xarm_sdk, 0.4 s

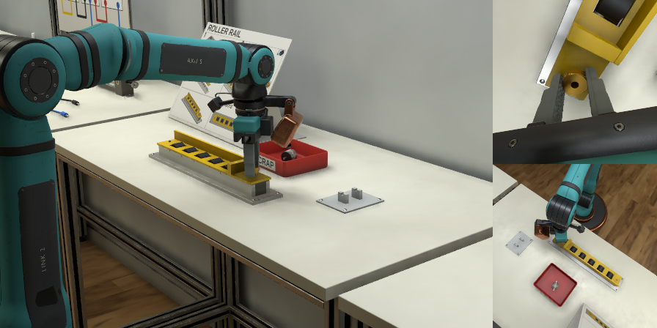R 600 -168 60, 0 0 -100, 99 15 0, 26. Camera -916 -833 602, 87 39 -31, 40 -92 -3
arm.set_servo_cartesian([600.1, -167.6, 59.6, 179.8, 0.0, 98.9])
arm.set_gripper_position(204)

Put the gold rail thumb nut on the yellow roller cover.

arm.set_servo_cartesian([600.0, -167.8, 57.3, 179.8, 0.0, 37.9])
arm.set_gripper_position(0)
